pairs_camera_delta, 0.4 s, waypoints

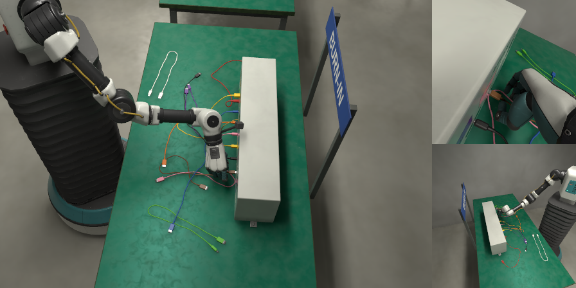R 40 110 1520, 27 57 78, -6 81 -58, 9, tips 18 30 106, 18 64 108, 7 43 74, -10 41 65, -22 39 59. Base. Camera 1344, 3 -57 -82

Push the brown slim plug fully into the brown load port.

position x=+1 y=+1 z=+2 rotation rx=+0.0 ry=+0.0 rz=+0.1 grip=-4 thumb thumb_x=+0 thumb_y=+5 thumb_z=+0 index index_x=+1 index_y=-5 index_z=+0 middle middle_x=+0 middle_y=+0 middle_z=+0 ring ring_x=+0 ring_y=-1 ring_z=+0 little little_x=+1 little_y=-1 little_z=+0 | base forward=+0 left=+0 turn_left=+0.0
